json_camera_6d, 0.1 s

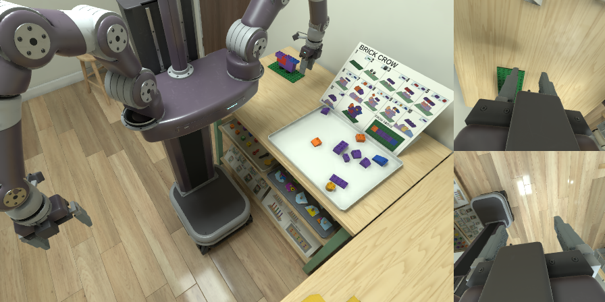R -407 205 642, 2 60 80, -83 45 -32, 94. L 380 -396 1217, 1 59 80, -78 51 -37, 43. Base. Camera 866, -2 -60 -80
{"right": {"position": [-0.407, 0.205, 0.642], "rotation": [0.555, 0.660, -0.506, -0.832, 0.452, -0.321], "gripper": 0.094}, "left": {"position": [0.380, -0.396, 1.217], "rotation": [0.629, 0.622, -0.466, -0.777, 0.511, -0.367], "gripper": 0.043}, "base": [0.000, 0.000, 0.000]}

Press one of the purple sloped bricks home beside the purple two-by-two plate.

{"right": {"position": [-0.407, 0.205, 0.642], "rotation": [0.555, 0.661, -0.506, -0.832, 0.453, -0.320], "gripper": 0.094}, "left": {"position": [0.400, -0.352, 1.189], "rotation": [0.628, 0.618, -0.472, -0.778, 0.507, -0.371], "gripper": 0.043}, "base": [0.000, 0.000, 0.000]}
